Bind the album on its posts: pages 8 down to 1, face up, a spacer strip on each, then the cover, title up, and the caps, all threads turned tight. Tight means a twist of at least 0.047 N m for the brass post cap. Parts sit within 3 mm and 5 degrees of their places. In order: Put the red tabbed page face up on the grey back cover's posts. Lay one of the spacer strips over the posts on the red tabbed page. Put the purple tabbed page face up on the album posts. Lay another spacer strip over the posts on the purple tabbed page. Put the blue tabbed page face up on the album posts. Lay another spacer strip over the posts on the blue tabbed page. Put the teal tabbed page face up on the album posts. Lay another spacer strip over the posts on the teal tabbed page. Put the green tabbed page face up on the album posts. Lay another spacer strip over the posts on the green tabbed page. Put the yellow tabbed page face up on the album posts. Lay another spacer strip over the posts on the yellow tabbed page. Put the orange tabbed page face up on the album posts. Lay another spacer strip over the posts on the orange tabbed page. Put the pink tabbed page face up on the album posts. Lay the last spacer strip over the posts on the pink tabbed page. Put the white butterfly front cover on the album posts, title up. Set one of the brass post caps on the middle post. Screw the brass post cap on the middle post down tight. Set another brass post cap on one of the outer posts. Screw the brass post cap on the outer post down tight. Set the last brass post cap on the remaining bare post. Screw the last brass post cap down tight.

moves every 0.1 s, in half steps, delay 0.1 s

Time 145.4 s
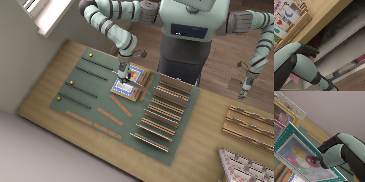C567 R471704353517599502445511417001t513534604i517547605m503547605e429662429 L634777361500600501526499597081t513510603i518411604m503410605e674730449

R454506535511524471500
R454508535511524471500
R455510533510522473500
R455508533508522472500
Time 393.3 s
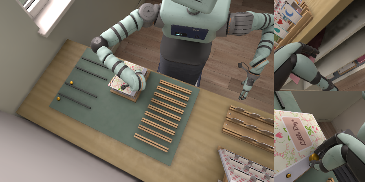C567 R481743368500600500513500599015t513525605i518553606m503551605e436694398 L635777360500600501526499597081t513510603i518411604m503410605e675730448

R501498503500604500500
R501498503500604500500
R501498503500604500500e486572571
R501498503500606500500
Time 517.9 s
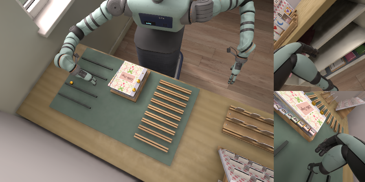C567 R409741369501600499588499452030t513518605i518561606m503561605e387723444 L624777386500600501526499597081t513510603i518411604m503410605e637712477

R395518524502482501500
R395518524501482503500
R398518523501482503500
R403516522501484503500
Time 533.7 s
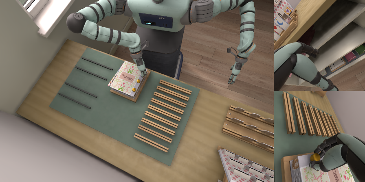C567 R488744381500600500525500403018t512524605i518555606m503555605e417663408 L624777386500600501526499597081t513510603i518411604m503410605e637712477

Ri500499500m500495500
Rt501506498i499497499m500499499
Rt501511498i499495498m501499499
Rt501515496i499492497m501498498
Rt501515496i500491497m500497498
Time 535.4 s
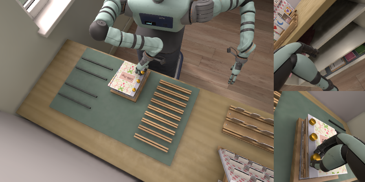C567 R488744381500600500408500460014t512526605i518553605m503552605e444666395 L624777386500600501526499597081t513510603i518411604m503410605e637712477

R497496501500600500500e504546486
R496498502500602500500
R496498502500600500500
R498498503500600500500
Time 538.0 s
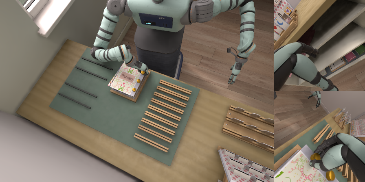C567 R487744381500600500594500465015t513526605i518554606m503553605e417743420 L624777386500600501526499597081t513510603i518411604m503410605e637712477

Rt500499500i500501500m500501500
Rt500498500i500502500m500502500
Rt500498500i500502500m500503500
Rt500494500i500506500m500506500
Rt500495500
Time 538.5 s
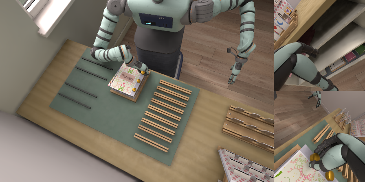C567 R487744381500600500594500465020t513523605i518557606m503555605e417743420 L624777386500600501526499597081t513510603i518411604m503410605e637712477

Rt500497499i500502500
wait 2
Ri499499500
R499496502500498500500
R499496502500486500500
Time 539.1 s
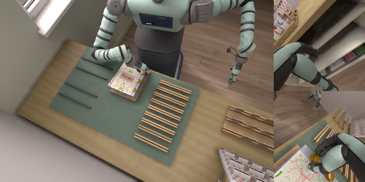C567 R487744381500600500594500465028t513519604i518560606m503560605e417743420 L624777386500600501526499597081t513510603i518411604m503410605e637712477

R498498503500468500500
R498498503500440500500
R499498502500412500500
R499498502500400500500
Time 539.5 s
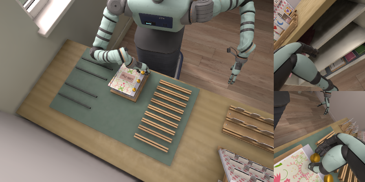C567 R487744382500600500600500491027t513519604i517559606m503560605e416740418 L624777386500600501526499597081t513510603i518411604m503410605e637712477

R499496502500398500500
R499496502500398500500
R499496502500400500500
R499496502498400499500e538414448
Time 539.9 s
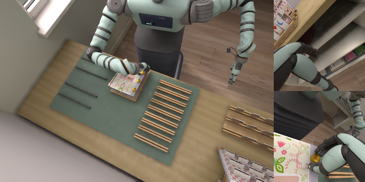C567 R487744381499600500578500563027t513519604i517559606m503560605e418724406 L624777386500600501526499597081t513510603i518411604m503410605e637712477

R499496502498398499500
R499496502500398500500
R499496502500398500500
R499498502498398499500
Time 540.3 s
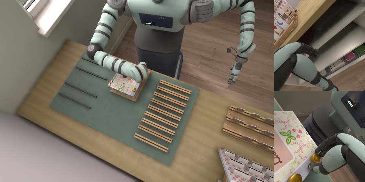C567 R487744381500600500512500599027t513519604i517559606m503560605e427704396 L624777386500600501526499597081t513510603i518411604m503410605e637712478

R499498502498398499500
R498496503500398500500e559428490
R500496504500398500500
R501498503500398500500
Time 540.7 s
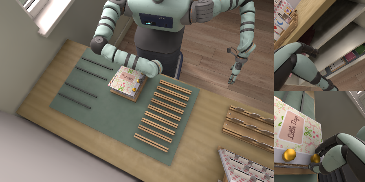C567 R487744381500600500439500579027t513519604i517559606m503560605e440685392 L624777386500600501526499597081t513510603i518411604m503410605e637712478

R499498502500396500500
R499496502501398498500
R499496502501400498500
R498496503500400500500e494464513
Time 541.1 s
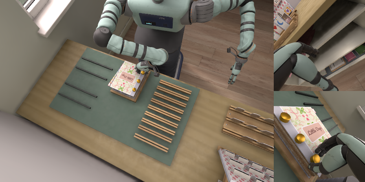C567 R487744381500600500401500512027t513519604i517559606m503560605e446671393 L624777386500600501526499597081t513510603i518411604m503410605e637712478

R500496504500398500500
R501498503500400500500
R499498502500400500500
R499496502501400498500e437486522
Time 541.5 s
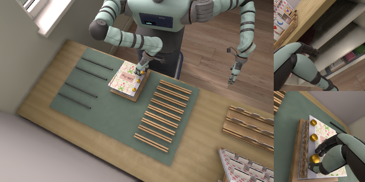C567 R487744381499600500421500439027t513519604i517559606m503560605e443663397 L624777386500600501526499597081t513510603i518411604m503410605e637712477

R498496503499400497500
R498498503499400497500
R498498503500404500500
R499496502500428500500
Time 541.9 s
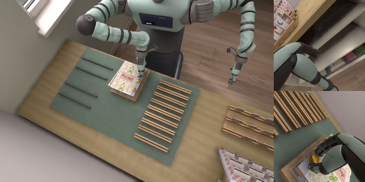C567 R488744381500600500486500401027t513519604i517559606m503560605e427661403 L624777386500600501526499597081t513510603i518411604m503410605e637712477

R499496502499454497500
R499498502499478497500
hold
hold
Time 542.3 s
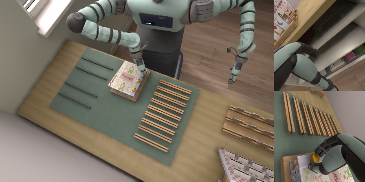C567 R488744381500600499526499403027t513519604i517559606m503560605e417662408 L624777386500600501526499597081t513510603i518411604m503410605e637712477

Rt500502500i500495500m501497500
Rt500505500i500493500m501495500
R499498502500500500500i500493500m500495500
Rt500504500i500493499m500495500
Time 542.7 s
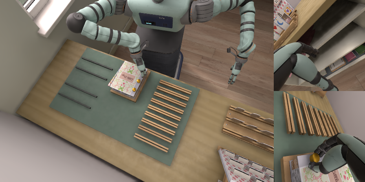C567 R487744381500600500526499403021t513522604i517555606m504556605e416663408 L624777386500600501526499597081t513510603i518411604m503410605e637712477

R499496502t500504500i500498499m500495500
Rt500499500m500495500
Rm500494500
Rt500503499i500497499m500499499
Rt500508499i500494499m500498499
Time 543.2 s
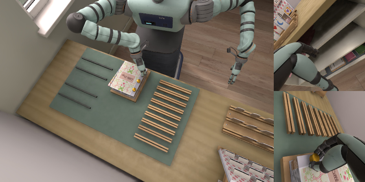C567 R488744381500600500526500403018t513522605i518554606m503551606e416663408 L624777386500600501526499597081t513510603i518411604m503410605e637712477

Rt500510498i500493498m500498498
R498498503500502500500
R499498502500514500500
R499496502500530500500i499493498m500497499
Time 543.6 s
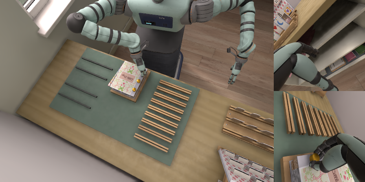C567 R487744381500600500525500403015t513524605i518553606m503551605e417663408 L624777386500600501526499597081t513510603i518411604m503410605e637712477

R499496502500560500500t501508498
R499496502500588500500t501509498
R499496502499600502500i500493498
R499496502499602502500t501511497i500492498
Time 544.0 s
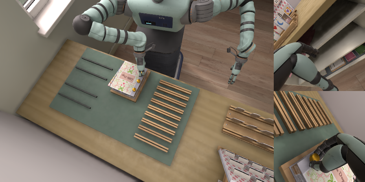C567 R487744381500600500482500402015t513524605i517553605m503550605e428662402 L624777386500600501526499597081t513510603i518411604m503410605e637712477

R499496502500602500500t501512497
R499496502500602500500
R499496502500602500500
R497498501500602500500e528538482
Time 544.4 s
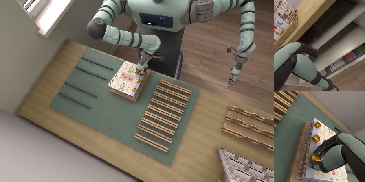C567 R488744381500600500418500443015t512524605i518552606m503551605e443664397 L624777386500600501526499597081t513510603i518411604m503410605e637712477

R497498501500602500500
R497496501500602500500
R497496501500600500500
R496498502500600500500e479560489
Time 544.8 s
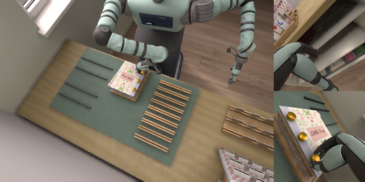C567 R488744381500600500402500518015t512524605i518552606m503551605e446672393 L624777386500600501526499597081t513510603i518411604m503410605e637712477

R497498501500602500500t504512496i499492497
R497496501500602500500
R498496503500600500500
R496498502500600500500
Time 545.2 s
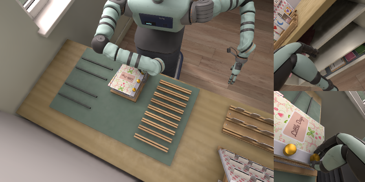C567 R488744381500600500442500582014t512525604i518553606m503551606e439686392 L624777386500600501526499597081t513510603i518411604m503410605e637712478

R496498502498602499500e441596522
R496498502498602499500
R496498502500602500500
R499498502500602500500t501511497e455600545
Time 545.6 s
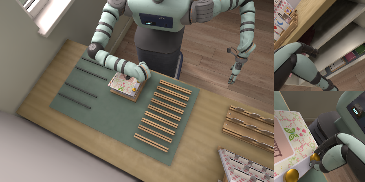C567 R487744381500600500515500599014t513525604i517553606m503551605e426705396 L624777386500600501526499597081t513510603i518411604m503410605e637712478

R499498502498602499500
R499498502498602499500
R499496502498602499500e479582555
R499496502498602499500
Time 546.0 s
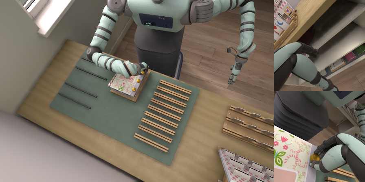C567 R487744381500600501580500559014t513525604i517553606m503551605e418726407 L624777386500600501526499597081t513510603i518411604m503410605e637712478

R499496502500602500500
R499496502500598500500e501552543
R499496502500576500500
R499496502501548498500
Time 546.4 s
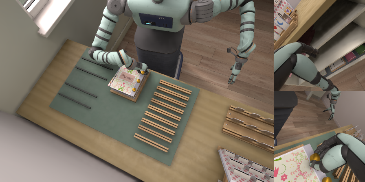C567 R487744381500600500599500487014t513525604i517553606m503551605e416740418 L624777386500600501526499597081t513510603i518411604m503410605e637712477

R501496503500522500500
R498496503500506500500
R498496503
hold
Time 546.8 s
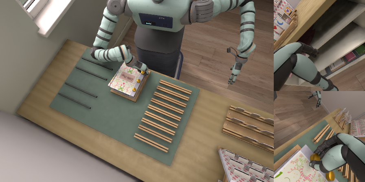C567 R487744381500600500594500465014t513525604i518553606m503551605e416743420 L624777386500600501526499597081t513510603i518411604m503410605e637712477

Rt501508498i500493498
Rt500503500i500498500m500499500
Rt500499500i500501500m500501500
Rt500499500i500501500m500502500
Rt500498500i500502500m500502500
Rt500498500i500502500m500503500
Rt500496500i500505500m500506500
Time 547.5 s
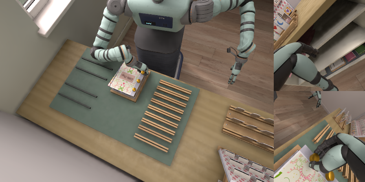C567 R487744381500600500594500465019t513523605i518555606m503553606e416743420 L624777386500600501526499597081t513510603i518411604m503410605e637712477

hold
Rt500498500i500502500
hold
R499496502498498499500i500499499
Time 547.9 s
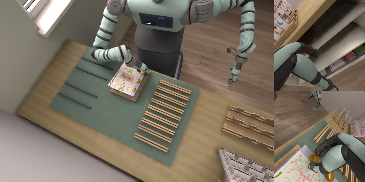C567 R487744381500600500594500465027t513520604i518560606m503558606e416743420 L624777386500600501526499597081t513510603i518411604m503410605e637712477

R499498502498486499500
R499498502500470500500
R499498502502440501500
R498498503500412500500
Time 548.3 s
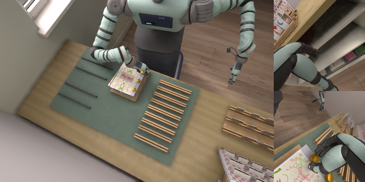C567 R487744381500600500597500476027t513519604i518559605m503559606e416742419 L624777386500600501526499597081t513510603i518411604m503410605e637712477

R499496502500400500500
R499496502500398500500e514432445
R499496502498398499500
R499496502498398499500
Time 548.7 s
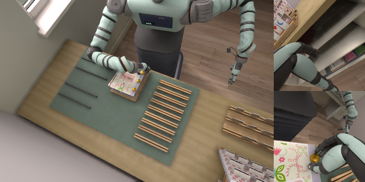C567 R487744381500600501589500546027t513519604i518559605m503559606e417729409 L624777386500600501526499597081t513510603i518411604m503410605e637712477

R499496502500398500500
R499496502500398500500
R499496502498398499500
R499496502498400499500e556410467
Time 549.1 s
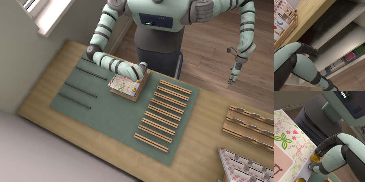C567 R487744381500600501530499595027t513519604i518559605m503559606e424709398 L624777386500600501526499597081t513510603i518411604m503410605e637712478

R499496502498398499500
R499498502498398499500
R499498502500398500500
R499496502500398500500
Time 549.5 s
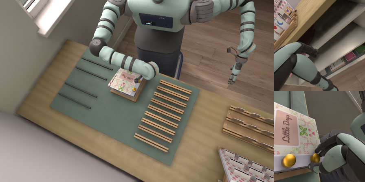C567 R487744381500600500455500589027t513519604i518559605m503559606e437689392 L624777386500600501526499597081t513510603i518411604m503410605e637712478

R501496503500398500500e541440502
R500498504500398500500
R498498503500398500500
R499496502500398500500
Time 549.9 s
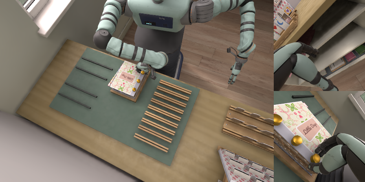C567 R487744381500600500405500532027t513519604i518559605m503559606e446675393 L624777386500600501526499597081t513510603i518411604m503410605e637712478

R499496502500400500500e494464513
R498496503501400498500
R500498504501400498500
R501498503498400499500
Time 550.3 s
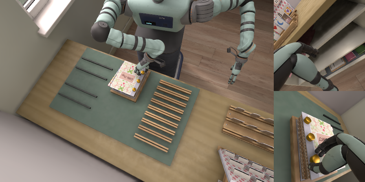C567 R487744381500600500410500456027t513519604i518559605m503559606e444665396 L624777386500600501526499597081t513510603i518411604m503410605e637712478

R499496502500400500500e439486521
R498496503500398500500
R498498503501398498500
R499496502501404498500
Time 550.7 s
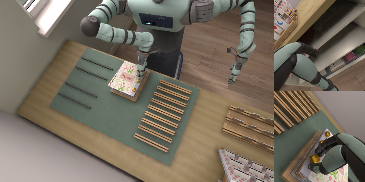C567 R488744381499600500467500405027t513519604i518559605m503559606e432661401 L624777386500600501526499597081t513510603i518411604m503410605e637712477

R499496502499428497500
R499498502499456497500
R499498502500478500500
hold
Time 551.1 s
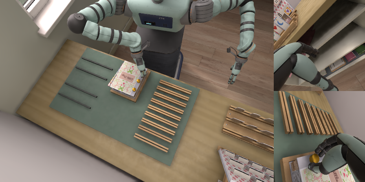C567 R488744381500600500523500403027t513519604i518559605m503559606e417663407 L624777386500600501526499597081t513510603i518411604m503410605e637712477

hold
hold
Rt500503500i500498500m501496499
Rt500505500i500496500m501494499
